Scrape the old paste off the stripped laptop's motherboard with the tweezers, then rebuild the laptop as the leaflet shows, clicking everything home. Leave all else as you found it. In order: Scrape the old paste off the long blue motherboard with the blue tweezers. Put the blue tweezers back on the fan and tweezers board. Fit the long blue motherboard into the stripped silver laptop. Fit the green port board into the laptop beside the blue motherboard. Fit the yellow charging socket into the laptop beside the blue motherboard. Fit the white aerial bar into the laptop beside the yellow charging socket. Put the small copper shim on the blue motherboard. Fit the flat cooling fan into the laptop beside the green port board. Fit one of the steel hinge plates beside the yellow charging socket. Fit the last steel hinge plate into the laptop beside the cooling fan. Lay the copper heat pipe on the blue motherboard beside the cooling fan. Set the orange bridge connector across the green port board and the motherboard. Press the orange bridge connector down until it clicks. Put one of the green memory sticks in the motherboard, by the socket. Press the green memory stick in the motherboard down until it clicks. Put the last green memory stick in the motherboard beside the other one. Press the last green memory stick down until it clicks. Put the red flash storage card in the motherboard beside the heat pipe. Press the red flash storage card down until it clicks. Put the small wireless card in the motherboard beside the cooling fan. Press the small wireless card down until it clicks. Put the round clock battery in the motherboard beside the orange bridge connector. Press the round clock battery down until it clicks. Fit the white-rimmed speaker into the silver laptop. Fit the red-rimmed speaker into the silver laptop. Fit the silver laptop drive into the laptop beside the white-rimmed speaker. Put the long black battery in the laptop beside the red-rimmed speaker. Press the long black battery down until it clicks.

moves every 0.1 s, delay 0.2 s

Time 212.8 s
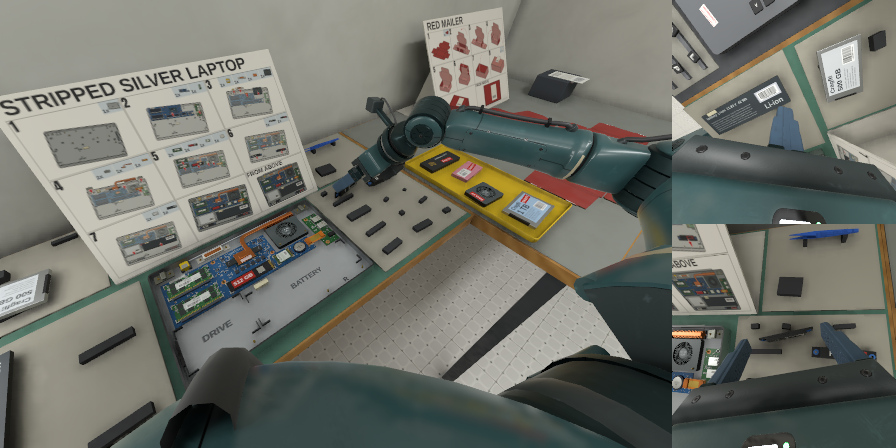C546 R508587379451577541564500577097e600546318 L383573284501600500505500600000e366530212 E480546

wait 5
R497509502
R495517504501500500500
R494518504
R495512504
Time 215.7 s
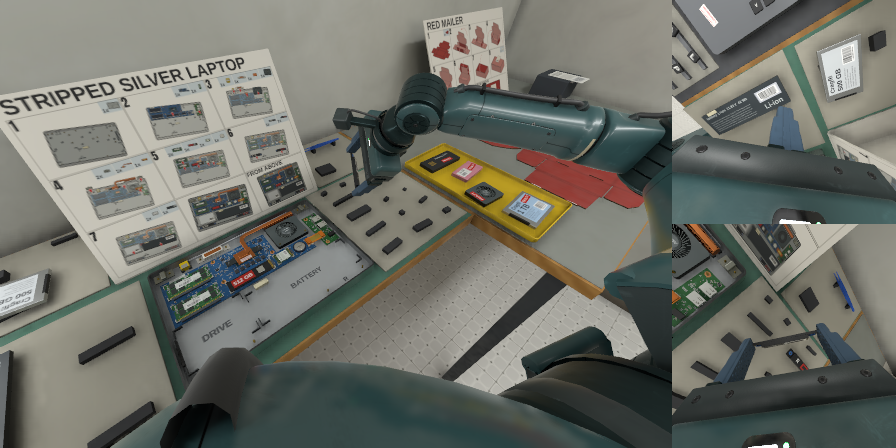C546 R509579372466581548482445581087e598539320 L383573284501600500505500600000e366530212 E480546

R504501489518471477500
R504502489518472477500
R504503490518472478500
R504503490518472478500
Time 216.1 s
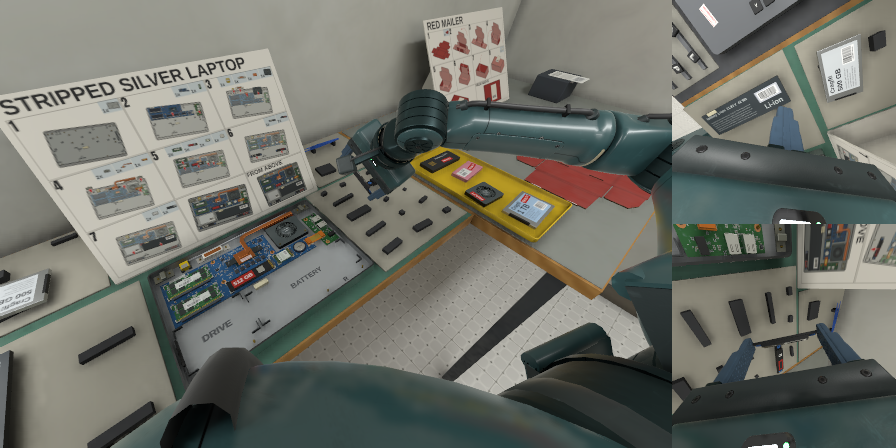C546 R511579367472578556434442547087e599538319 L383573284501600500505500600000e366530212 E480546

R503505490518471477500
R502507490518472477500e505497496
R503511490517473478500
R503514491516474479500
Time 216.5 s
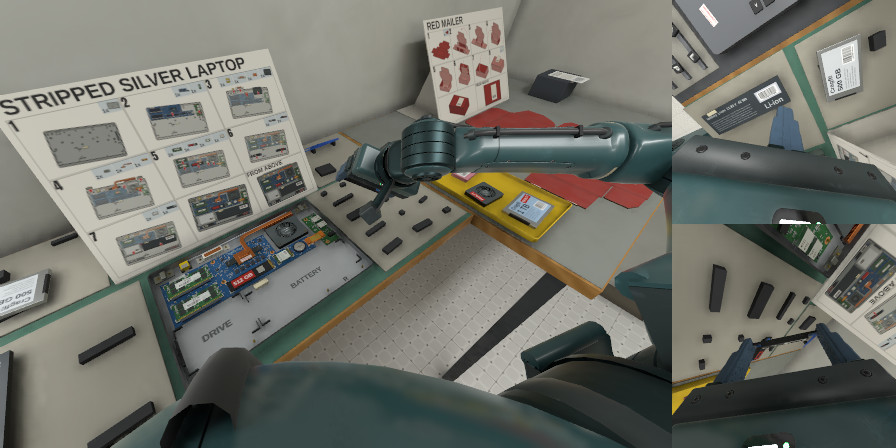C546 R512581363472571564407464500087e602537317 L383573284501600500505500600000e366530212 E480546

R502518492514478483500
R501518494511484487500
R500516496506491493500
R500513499
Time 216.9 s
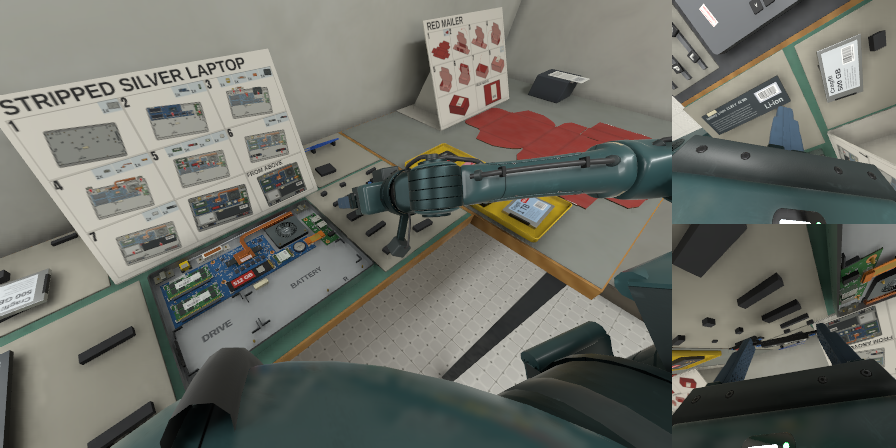C546 R513588359468565569408495462087e604538315 L383573284501600500505500600000e366530212 E480546

R500508500
hold
R500500500
hold
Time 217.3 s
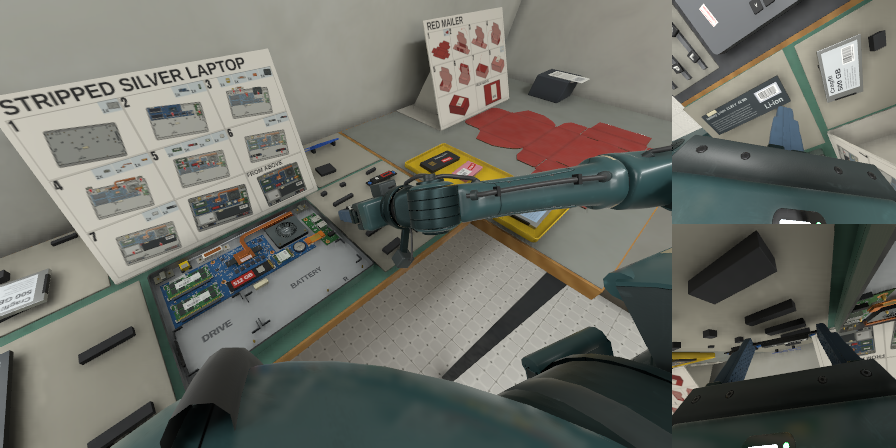C546 R513592358467564570410500457087e604540315 L383573284501600500505500600000e366530212 E480546

R500500500500500499500
hold
R500500500500500500500
hold
hold
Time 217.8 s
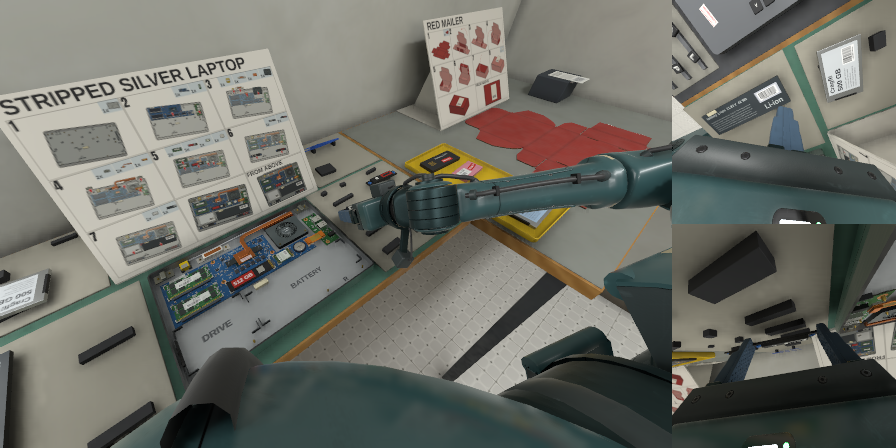C546 R513592358468564570410501457087e604540315 L383573284501600500505500600000e366530212 E480546

hold
R500502500
R500504501
R500505501
R500505500
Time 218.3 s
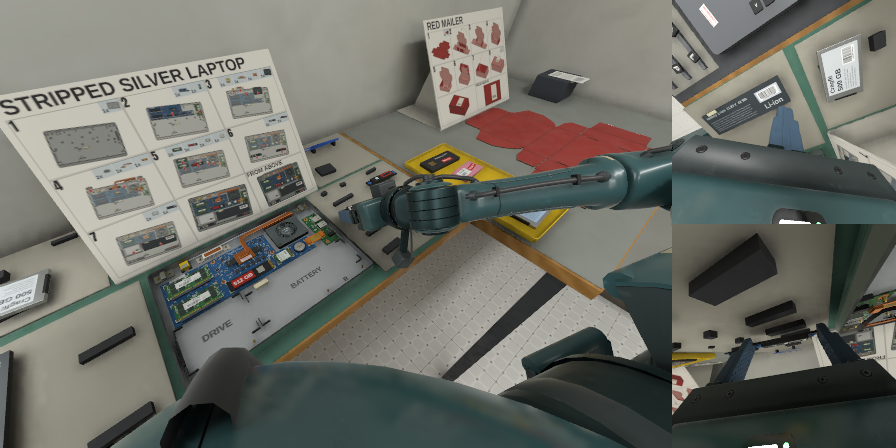C546 R513593358468564570410501457087e604541315 L383573284501600500505500600000e366530212 E480546

R500505500
R500505500
hold
hold
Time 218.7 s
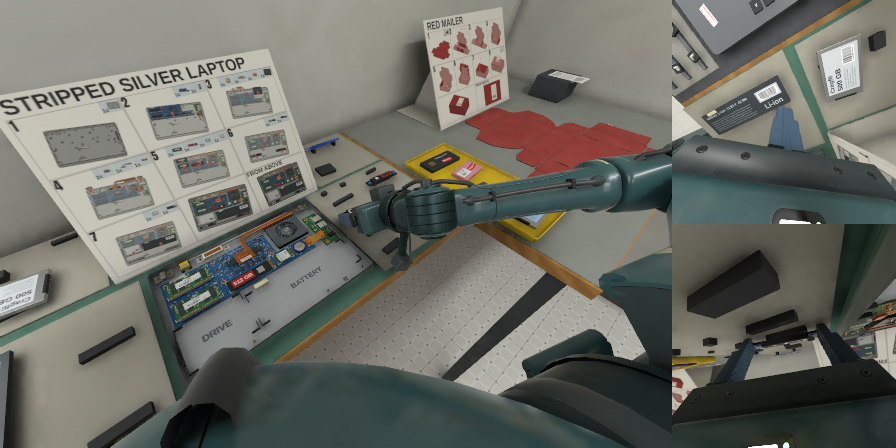C546 R513595359467564570410501457087e604541315 L383573284501600500505500600000e366530212 E480546

hold
hold
R500503500499500499510
R500503500499500499507
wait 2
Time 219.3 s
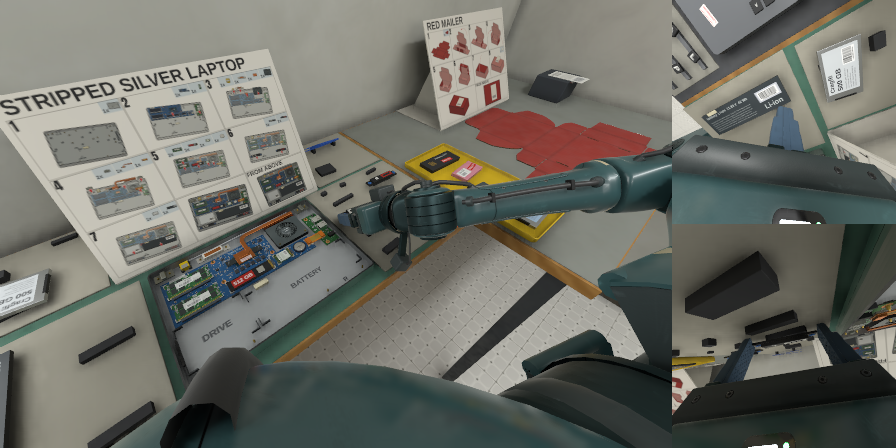C546 R513595359467564570410501457093e604542315 L383573284501600500505500600000e366530212 E480546

R501501499
R501494499
R501484500
R500478501497500498500
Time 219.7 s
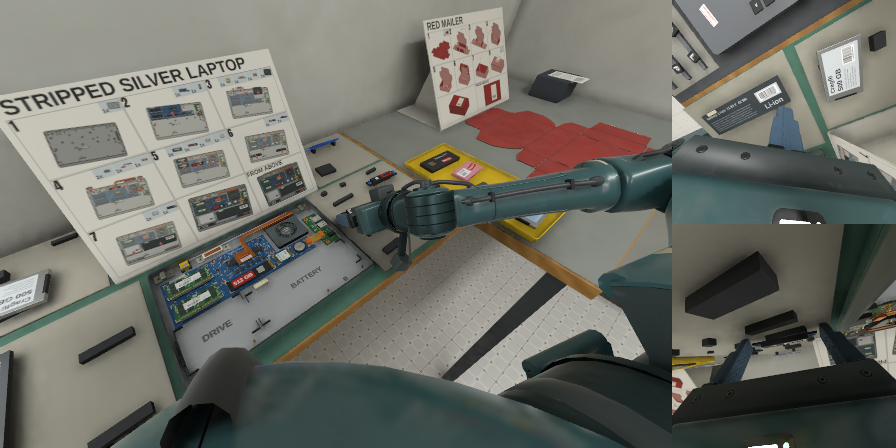C546 R513595358468564570410501457094e604542315 L383573284501600500505500600000e366530212 E480546

R499478501493500496500
R499486501487500494500
R499494501483500492500
R500499501481500491500
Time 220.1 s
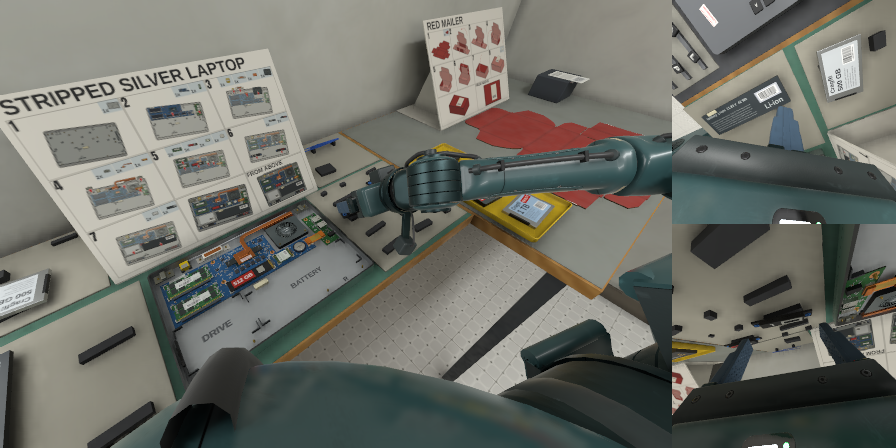C546 R513586359470570565410502457094e604538315 L383573284501600500505500600000e366530212 E480546

R499501501479500490477e482484514
R499501501478500490500
R499501500478500490500
R500501499479500490500
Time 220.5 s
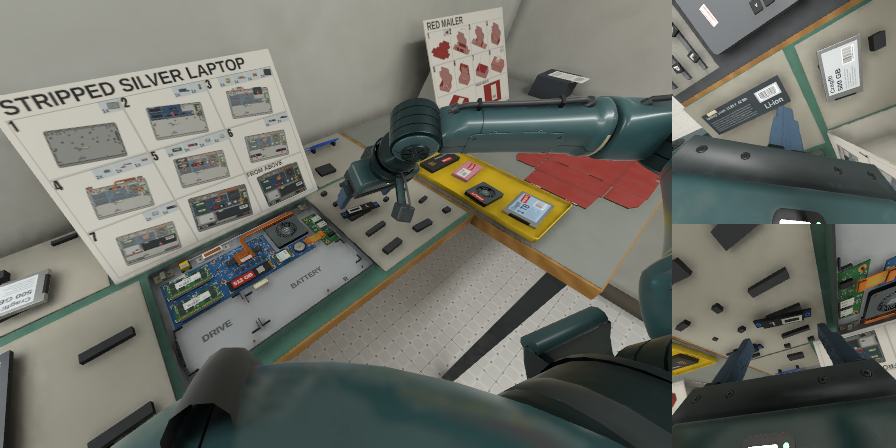C546 R513586360481589541410501457085e598532320 L383573284501600500505500600000e366530212 E480546

R500501499480500490500
R500501500483500492500
R500501500487500494500
R500503500492501496500
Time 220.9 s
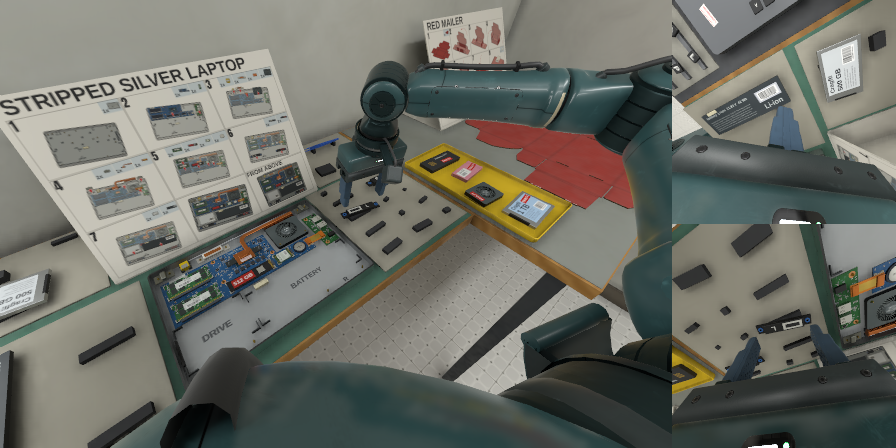C546 R513586359495599512410501457071e588528327 L383573284501600500505500600000e366530212 E480546

R500504500495500498500
R500503500498500499500
hold
hold
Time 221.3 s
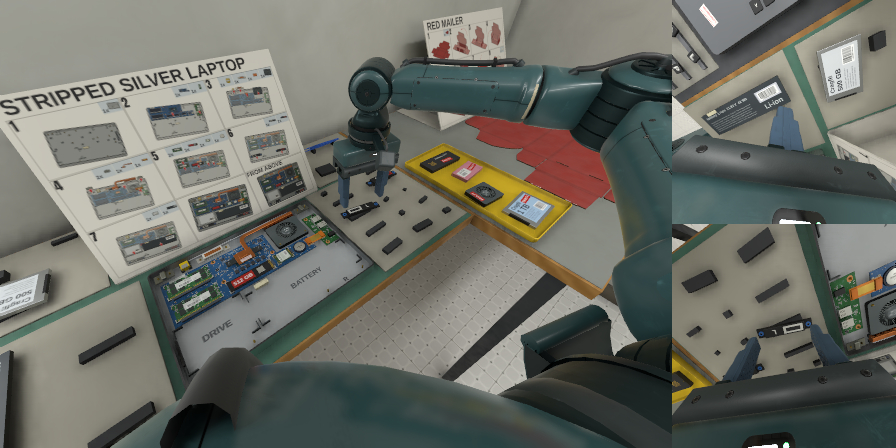C546 R513587359500600500410500457071e582529329 L383573284501600500505500600000e366530212 E480546

R500500500500500500500
hold
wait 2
R500508500
R500515500
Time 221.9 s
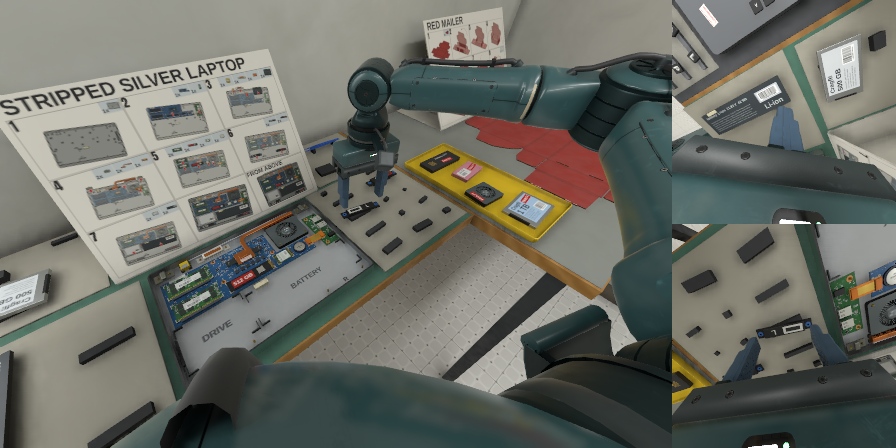C546 R513587359501600500410501457071e582529329 L383573284501600500505500600000e366530212 E480546

R500516500
R500511500
R500506500
hold
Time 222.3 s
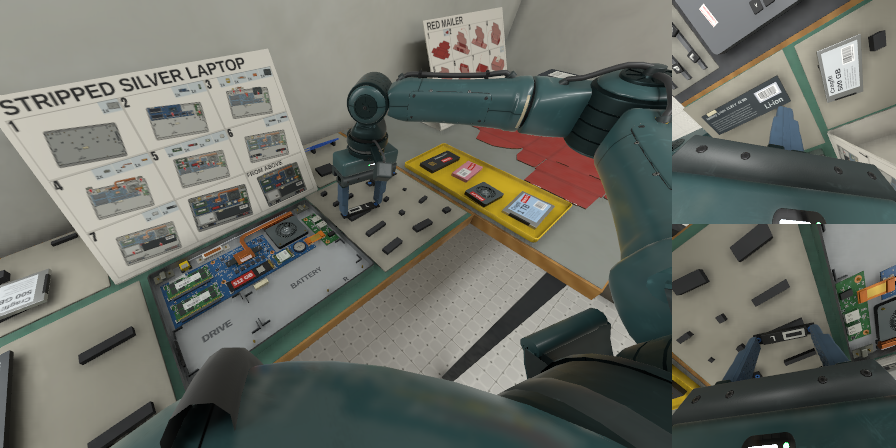C546 R513593359501600500410501457071e582531330 L383573284501600500505500600000e366530212 E480546

hold
R501500500500500500481
hold
R500500500
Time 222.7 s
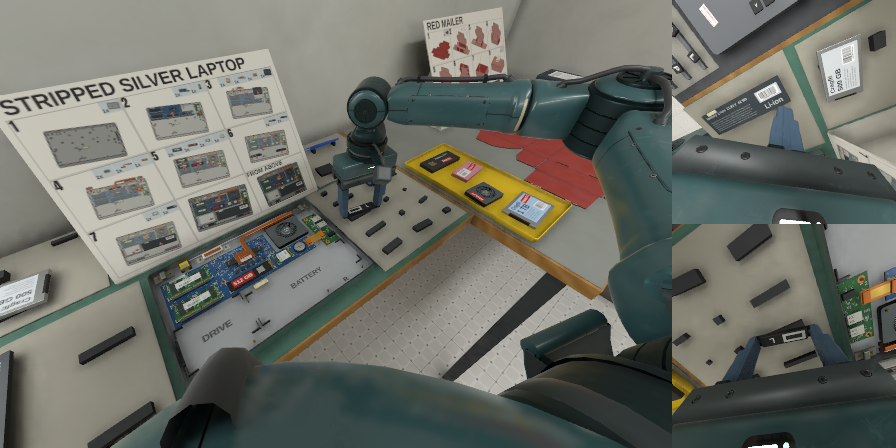C546 R513594359501600500410501457065e582531330 L383573284501600500505500600000e366530212 E480546

hold
R500499500
R500491500
R498482497e500488499
R489479485500499500500
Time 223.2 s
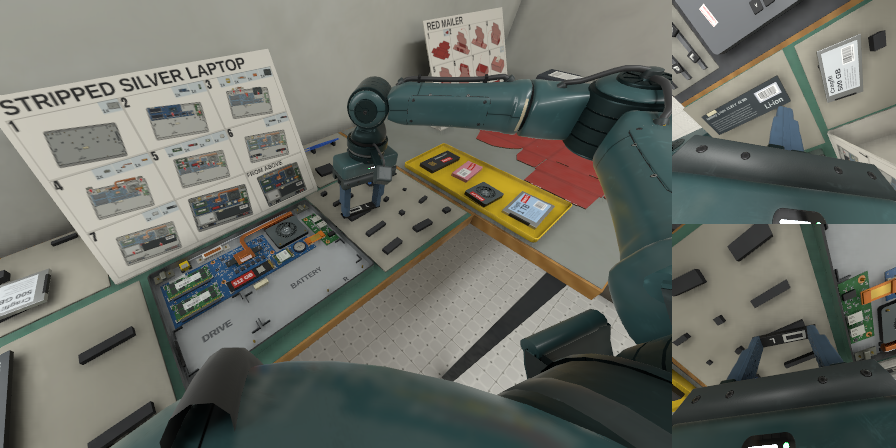C546 R513594359501600500410501457063e582531330 L383573284501600500505500600000e366530212 E480546

R480481471500498500500
R473489459500497499500
R469496453500496500500
R467500451500496500500
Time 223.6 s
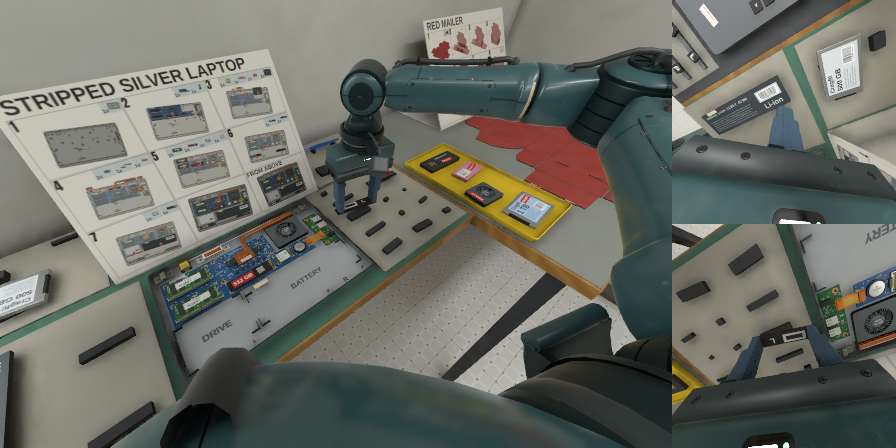C546 R509586353500600501410501456063e580527330 L383573284501600500505500600000e366530212 E480546

R467501450499496500500e469495508
R467501450499496500500e465493507
R467500451499496500500
R467500451500496500500
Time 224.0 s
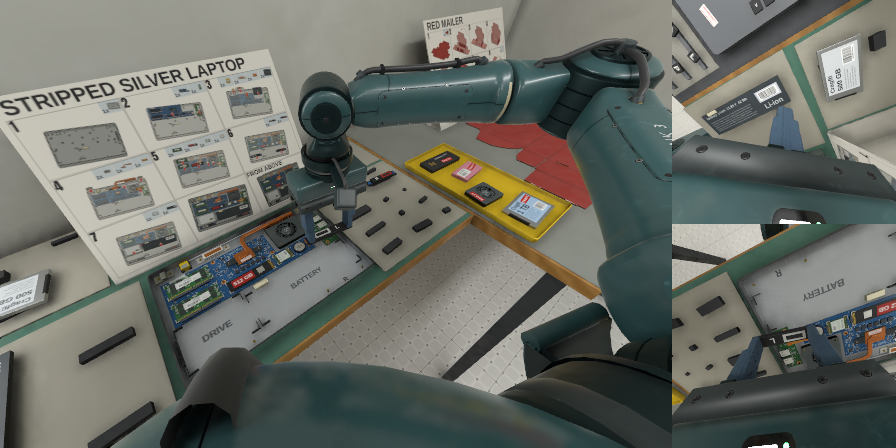C546 R495585333501600501413501450063e569525333 L383573284501600500505500600000e366530212 E480546

R466500450500496501500
R467500450500496501500
R467500451499496500500e449496495
R468500453499496500500e449495491
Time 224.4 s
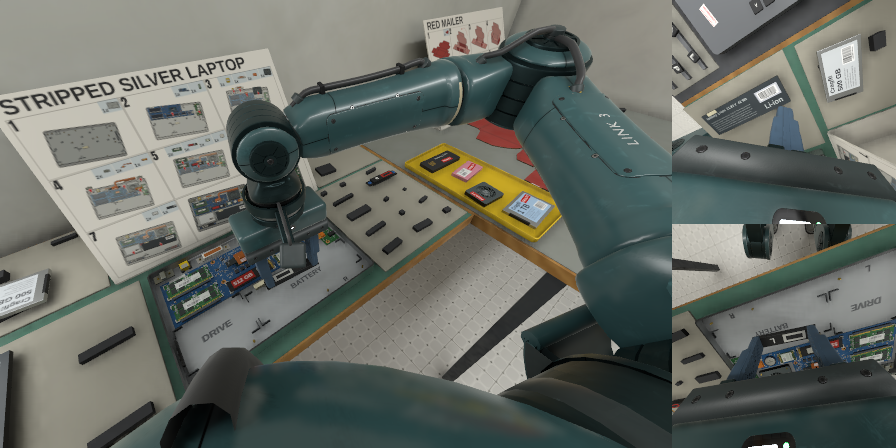C546 R480585311500600501416501445063e551523335 L383573284501600500505500600000e366530212 E480546

R471501457500496500500e452498488
R478508467500497501500e462502488
R485514478500498501500
R492515489
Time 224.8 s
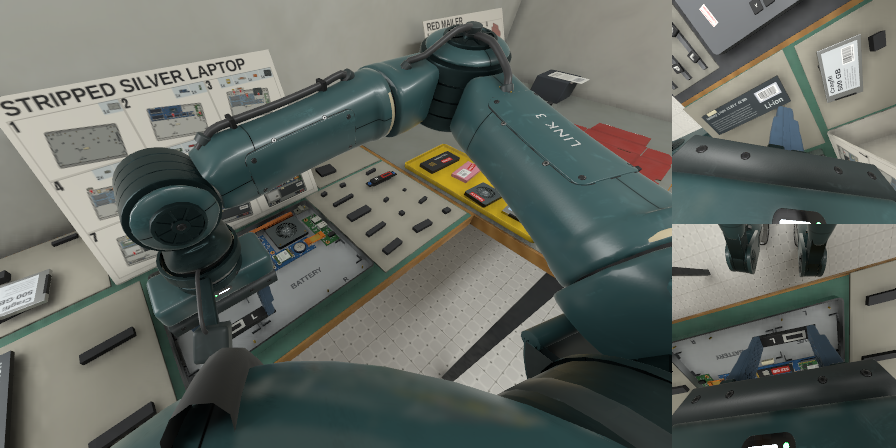C546 R466585291500600501420501440063e529522332 L383573284501600500505500600000e366530212 E480546

R497512496
R500507500
hold
hold
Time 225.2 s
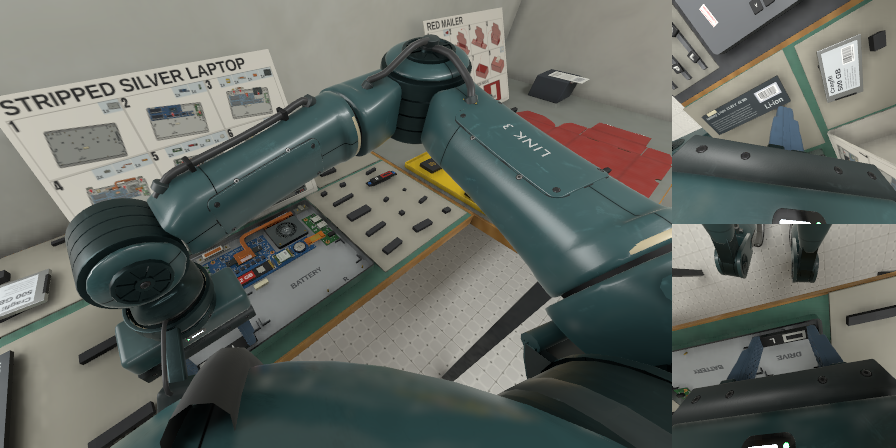C546 R462591285500600501421500439063e521525329 L383573284501600500505500600000e366530212 E480546

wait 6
R499501500
R499503500
R500505500500499500500
R500505500
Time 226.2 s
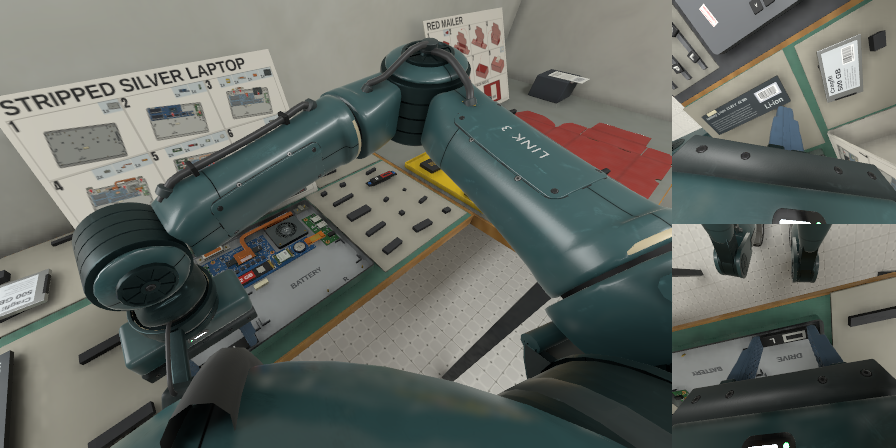C546 R462592285499600501421500439063e521525330 L383573284501600500505500600000e366530212 E480546

R500505500
R500506500
hold
hold
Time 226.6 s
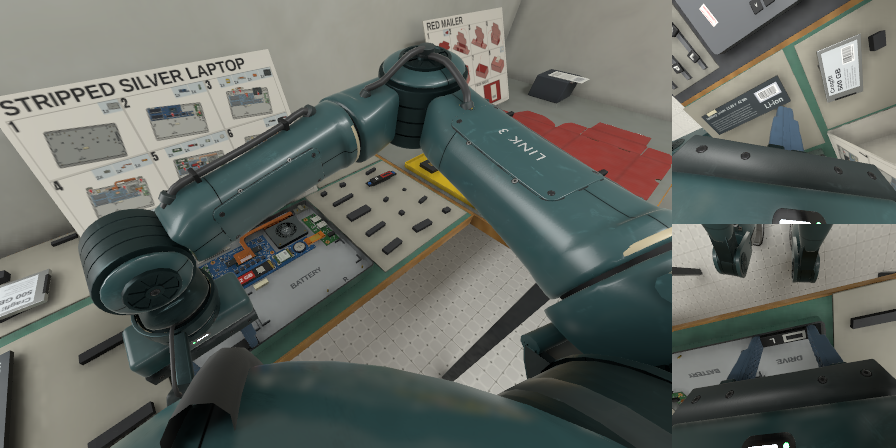C546 R462593285499600501421500438063e521526330 L383573284501600500505500600000e366530212 E480546

hold
R499501500
R499501500500500500510
R499500500500500500504
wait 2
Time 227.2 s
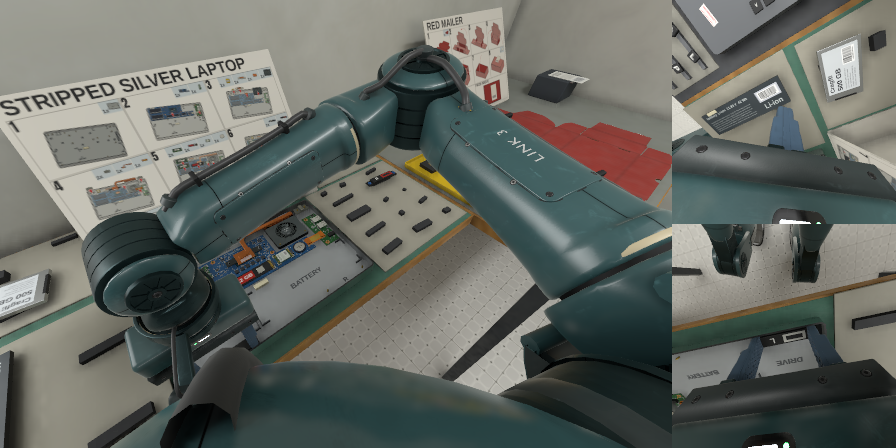C546 R462594285500600501421500438063e521526330 L383573284501600500505500600000e366530212 E480546

R500499500
R501491500500501500500
R503482503500503500504
R511481517500515500500
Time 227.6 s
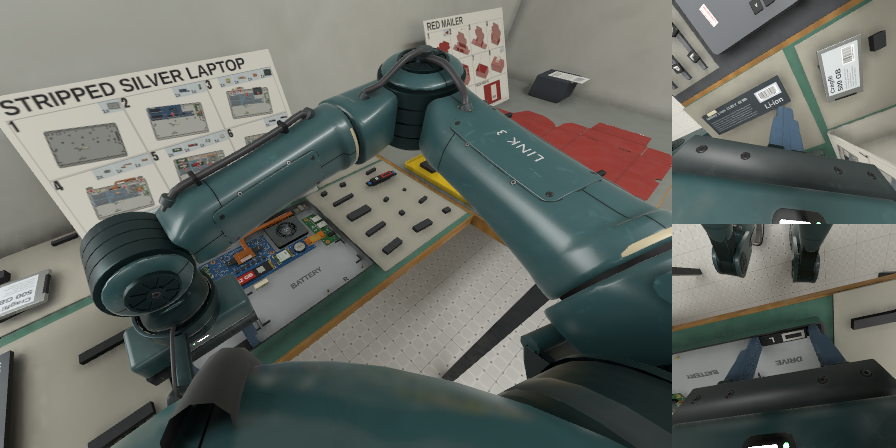C546 R462593285500600501421500438067e521526330 L383573284501600500505500600000e366530212 E480546

R520486532500528500500
R526492541500536500500
R528497544500540500500e547494509
R529500545500541500500e547495506
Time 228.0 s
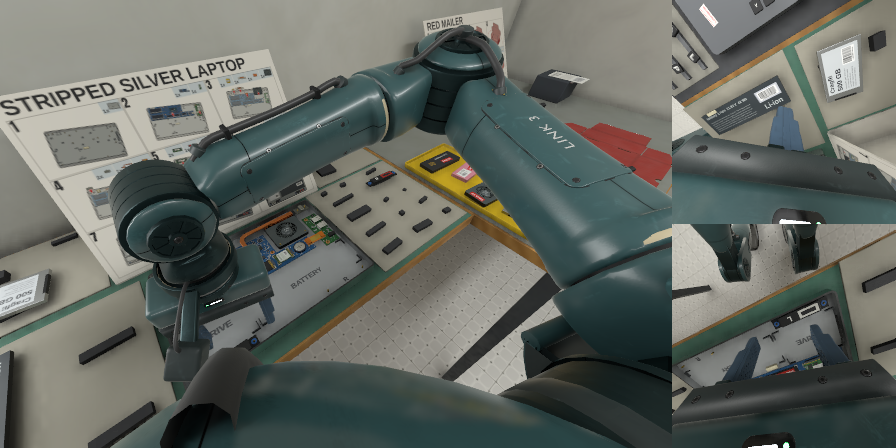C546 R468587294499600501407500463071e529523332 L383573284501600500505500600000e366530212 E480546

R529500546500541500500
R528500546500541500500
R528500546500541499500
R529500546500541499500
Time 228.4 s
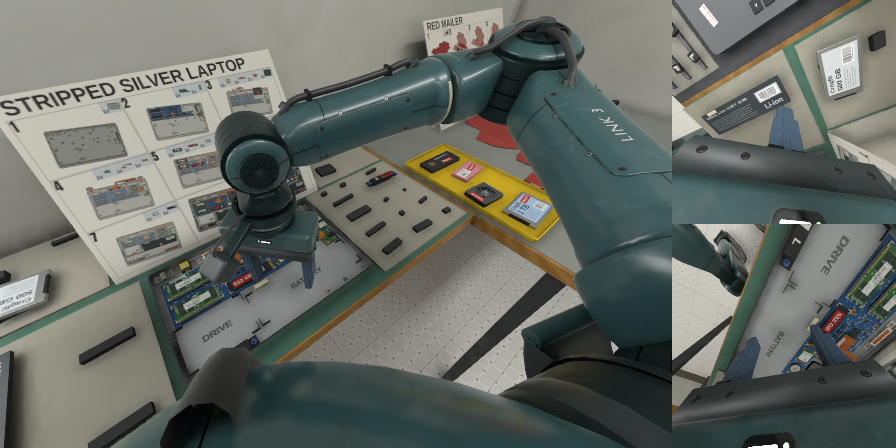C546 R480586314499600501403499523071e550522335 L383573284501600500505500600000e366530212 E480546

R529500545500540500500e533500495
R529500545500540500500e529499494
R528500546500541500500e524501494
R528500546500541499500e522501494
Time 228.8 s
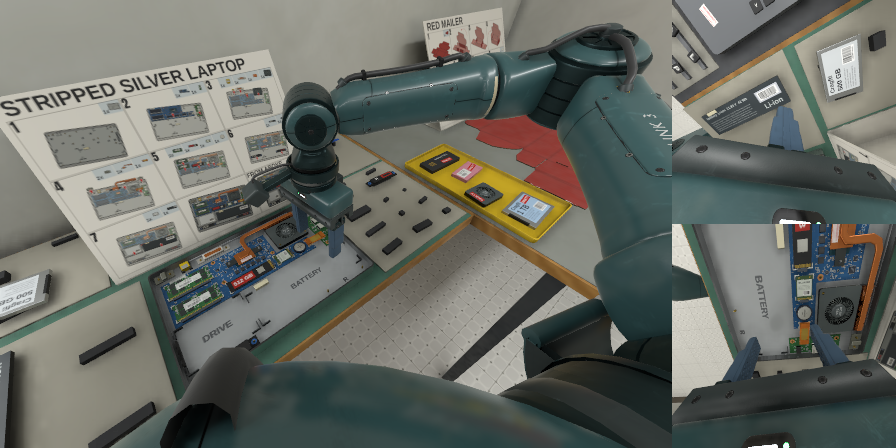C546 R493587333500600500434500575071e566523334 L383573284501600500505500600000e366530212 E480546

R528500545501541499500e519500494
R529500545501540500500
R529500546500540500500
R529500546500541500500
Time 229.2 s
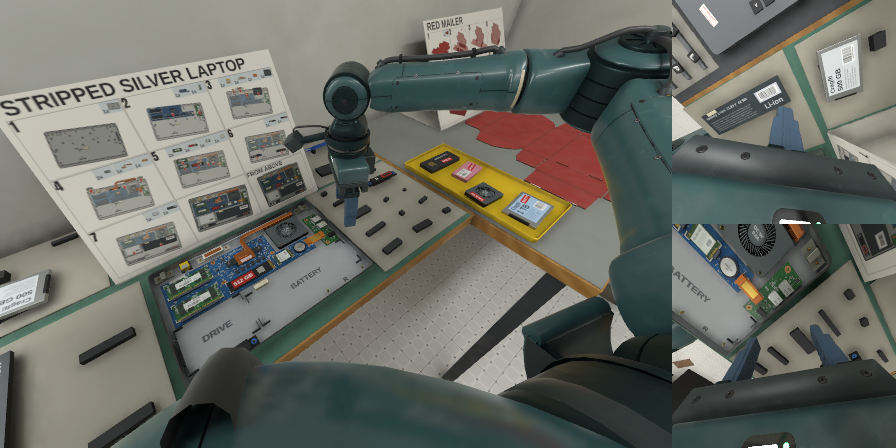C546 R506586353501600501489500599071e576523331 L383573284501600500505500600000e366530212 E480546

R528500545500541500500
R527500544501539500500e500500500
R525500541501536499500e496498501
R521499534500530499500
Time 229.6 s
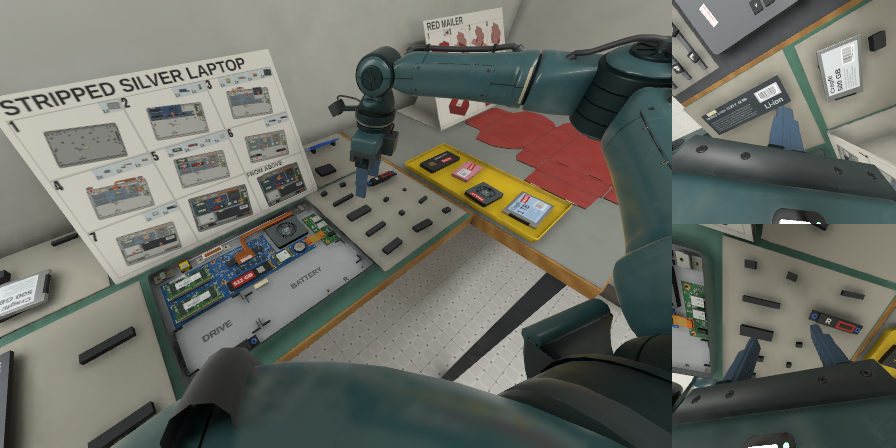C546 R518586372500600500548500588071e580525330 L383573284501600500505500600000e366530212 E480546

R517500526500524500500
R511502518501515500500
R506504510501508500500
R502503504500504500500
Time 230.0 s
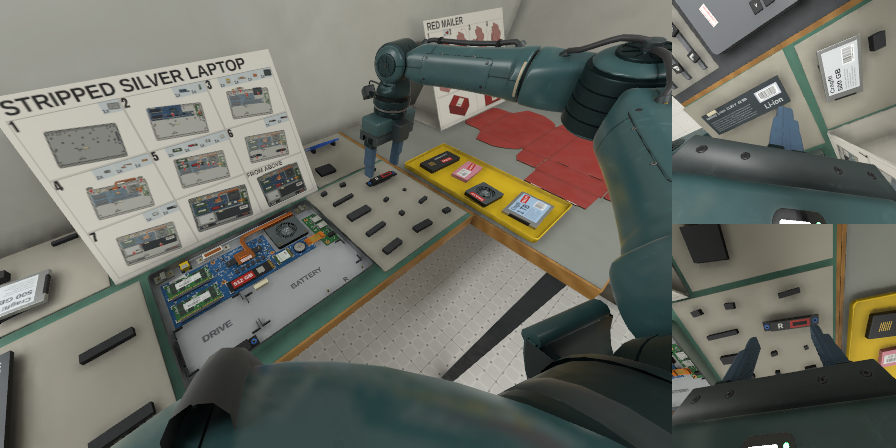C546 R527586386501600500580500561071e578525331 L383573284501600500505500600000e366530212 E480546

hold
hold
hold
hold
hold
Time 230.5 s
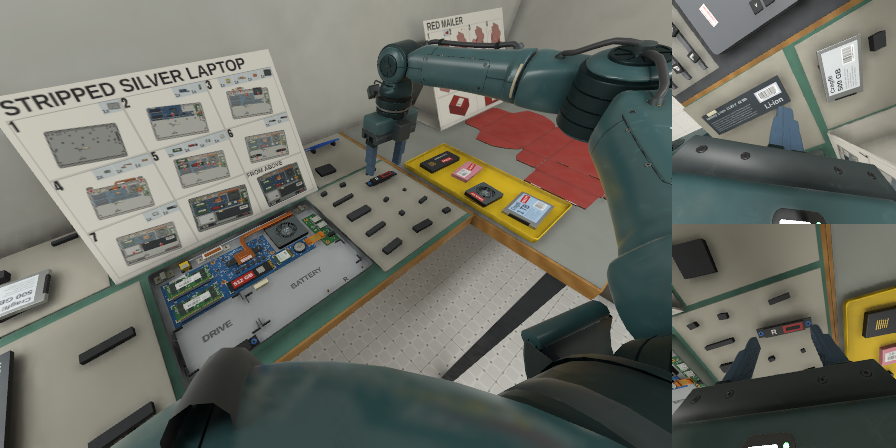C546 R528587387501600500583499556071e577526331 L383573284501600500505500600000e366530212 E480546

hold
R500508500501499500500 L496504506500495500540
R500516500 L491508514500490500540
R500518500 L484514524500483500540
R500513501 L479518531501478501540
R500507500 L478520533501476501540
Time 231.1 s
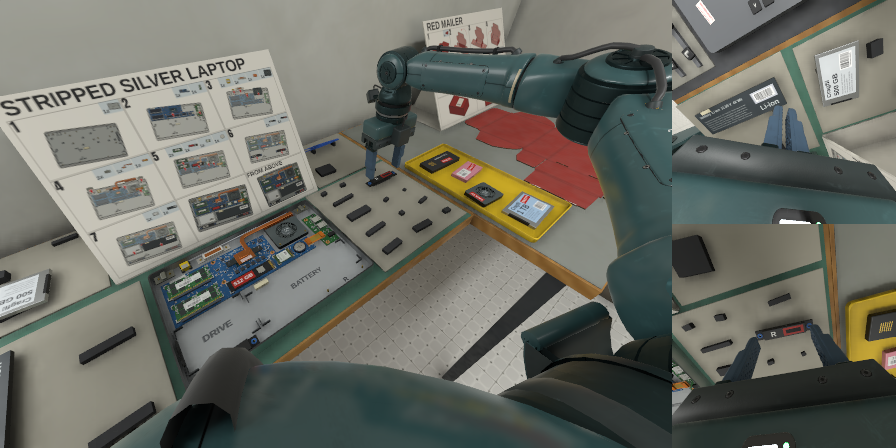C546 R528591387501600501582499557071e577527331 L381575286501600500498500600011e366530214 E480546

L478519532500477500540
L482515527500480500539
R500500500500500500481 L486512522501484500500e502497519
L490508515501489501500
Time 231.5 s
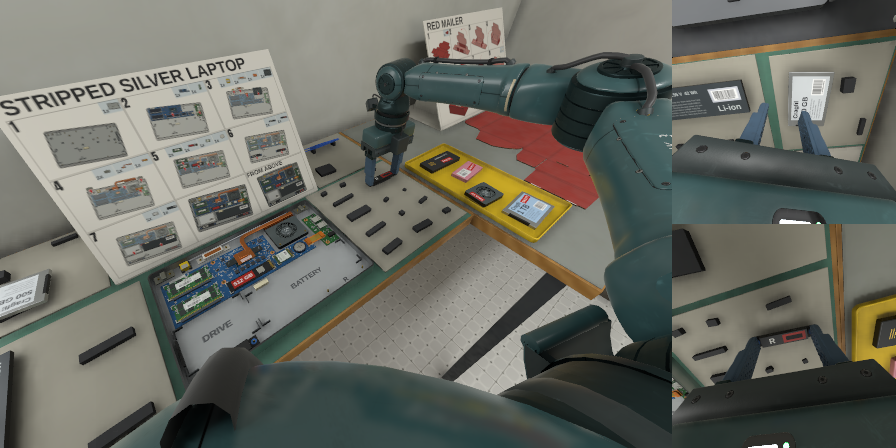C546 R528594387501600501582499557071e577529331 L372582300501600500465500594047e366529225 E480546

L493505509501493501500
L497503504
hold
L500499501500500500500
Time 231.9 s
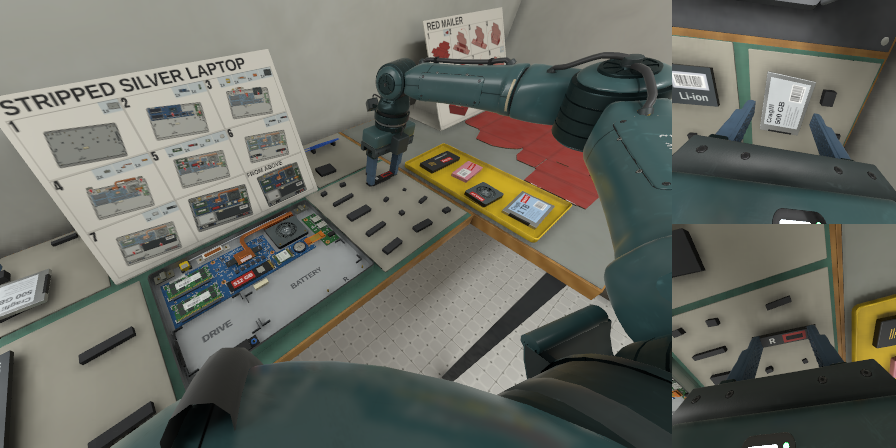C546 R528594387501600501582499557063e577529331 L367586306500600500449500586077e366528232 E480546

R500498500
R500490500 L500500500
R499482498
R495479484e507487496
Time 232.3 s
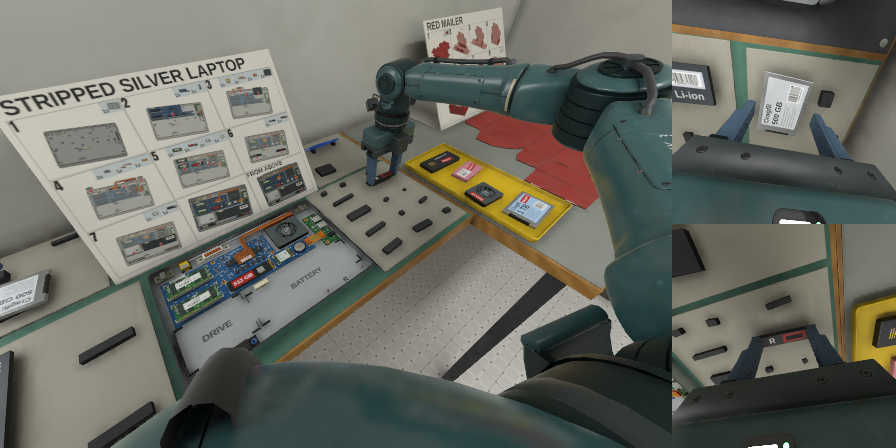C546 R528594387501600501582499557063e577529331 L367586307500600500448500585077e367528232 E480546

R489481469500499500500e513486493
R485488456e516491492
R483496448499499500500e514494493
R482500444e511495494
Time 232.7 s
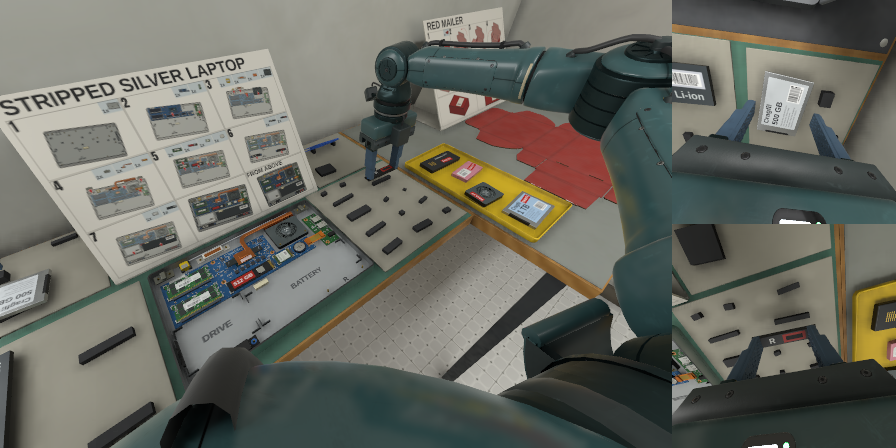C546 R526586381501600501582498558063e580524329 L367586307500600500448500585077e367528232 E480546

R482501444499499500500e508495495
R482501444499499500500
R481501444499499500500
R481500443
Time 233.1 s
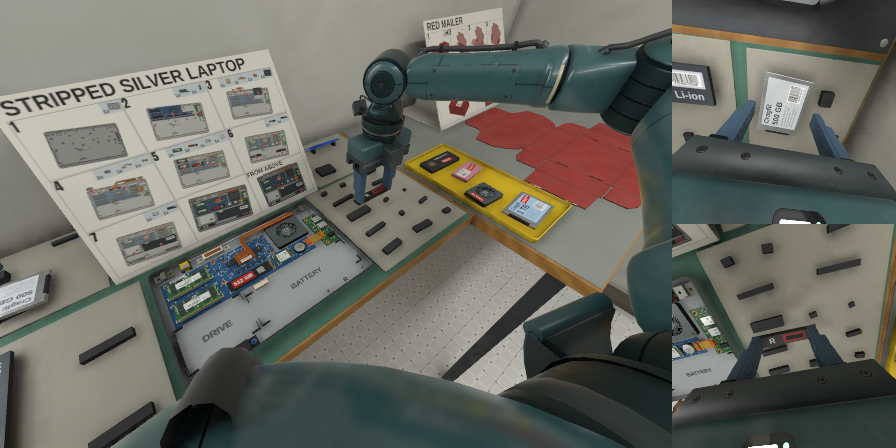C546 R518585358501600502581498559063e586522327 L367586307500600500448500585077e366528232 E480546

R481500444499499500500
R482500446
R483502451499499500500e482492506
R487508462
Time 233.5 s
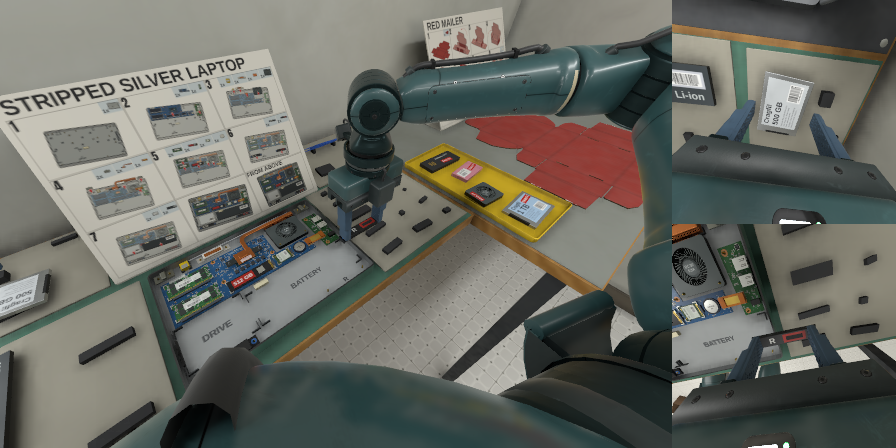C546 R510585334501600502580498560063e584520327 L367586307500600500448500585077e366528232 E480546

R491514475
R496515488
R499513496
R500507499
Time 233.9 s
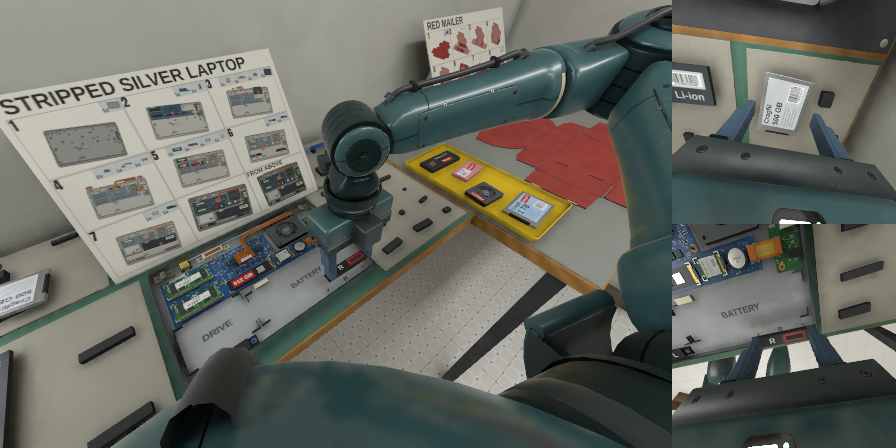C546 R504588318501600501579499561063e576518330 L367586307500600500448500586077e367528232 E480546

hold
hold
R500500501
hold
hold
